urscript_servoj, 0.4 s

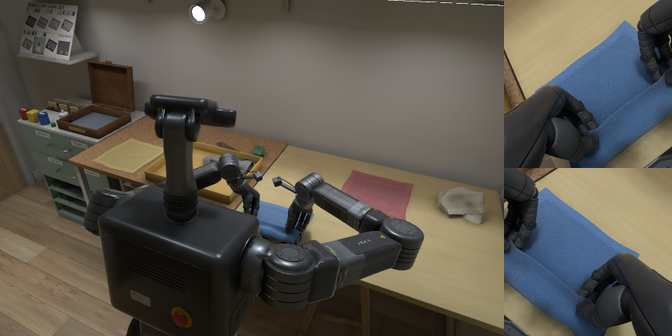R joints 83 39 -85 103 70 -69 61, 484 -84 780, -38 17 -91, 92 18 -35, 5, tips 15 35 125, 21 54 126, 4 55 126, -12 48 122, -27 50 109. L joints 60 27 -53 102 54 -90 53, 483 59 781, -38 -18 -91, -92 17 35, 3, tips 15 -36 124, 21 -54 125, 4 -54 125, -12 -50 122, -28 -90 109. Torso joints 199. Base. Camera -379 -359 1602, 76 36 -54, 43 -90 -1
servoj([1.4455, 0.6745, -1.4767, 1.7931, 1.2243, -1.2105, 1.0643]) # right
rq_move(243) # right
set_thumb([0.015, 0.035, 0.125]) # right
set_index([0.021, 0.054, 0.126]) # right
set_middle([0.004, 0.055, 0.126]) # right
set_ring([-0.012, 0.048, 0.122]) # right
set_little([-0.027, 0.050, 0.109]) # right
servoj([1.0427, 0.4766, -0.9308, 1.7763, 0.9369, -1.5752, 0.9229]) # left
rq_move(248) # left
set_thumb([0.015, -0.036, 0.124]) # left
set_index([0.021, -0.054, 0.125]) # left
set_middle([0.004, -0.054, 0.125]) # left
set_ring([-0.012, -0.050, 0.122]) # left
set_little([-0.028, -0.090, 0.109]) # left
set_torso([0.199])
set_base([0.000, 0.000, 0.0000])

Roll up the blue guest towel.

servoj([1.4400, 0.6733, -1.4797, 1.7891, 1.2065, -1.2010, 1.0642]) # right
rq_move(255) # right
set_thumb([0.015, 0.038, 0.124]) # right
set_index([0.020, 0.051, 0.125]) # right
set_middle([0.004, 0.054, 0.125]) # right
servoj([1.0403, 0.4749, -0.9344, 1.7679, 0.9263, -1.5644, 0.9163]) # left
rq_move(255) # left
set_thumb([0.015, -0.042, 0.122]) # left
set_index([0.021, -0.051, 0.124]) # left
set_middle([0.004, -0.052, 0.123]) # left
set_ring([-0.012, -0.050, 0.121]) # left
set_base([0.000, 0.000, -0.0001])
